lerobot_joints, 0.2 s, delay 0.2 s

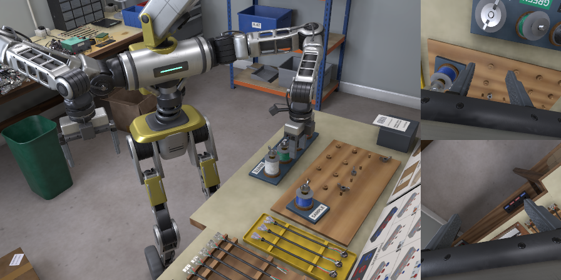R joints -13 127 21 117 -55 78 -145, 352 -305 291, 0 0 -100, 0 100 0, 110. L joints 107 64 -117 110 -87 77 -107, 408 302 133, 0 0 -100, -48 88 0, 54. Torso joints 419. Base. Camera 1229 -304 868, -77 29 -56, 39 92 -7
{"right_j1.pos": -13.1, "right_j2.pos": 127.2, "right_j3.pos": 21.2, "right_j4.pos": 117.5, "right_j5.pos": -55.4, "right_j6.pos": 77.8, "right_j7.pos": -144.9, "right_grip.pos": 100, "left_j1.pos": 106.7, "left_j2.pos": 64.1, "left_j3.pos": -116.5, "left_j4.pos": 110.1, "left_j5.pos": -87.1, "left_j6.pos": 77.0, "left_j7.pos": -107.4, "left_grip.pos": 49, "t1.pos": 419.0, "forward.pos": 0.0, "left.pos": 0.0, "turn_left.pos": 0.0}

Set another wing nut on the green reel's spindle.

{"right_j1.pos": -13.1, "right_j2.pos": 127.3, "right_j3.pos": 21.2, "right_j4.pos": 117.5, "right_j5.pos": -55.4, "right_j6.pos": 77.8, "right_j7.pos": -144.9, "right_grip.pos": 100, "left_j1.pos": 104.4, "left_j2.pos": 62.5, "left_j3.pos": -115.9, "left_j4.pos": 101.9, "left_j5.pos": -86.0, "left_j6.pos": 76.1, "left_j7.pos": -97.0, "left_grip.pos": 49, "t1.pos": 419.0, "forward.pos": 0.1, "left.pos": 0.0, "turn_left.pos": 0.0}
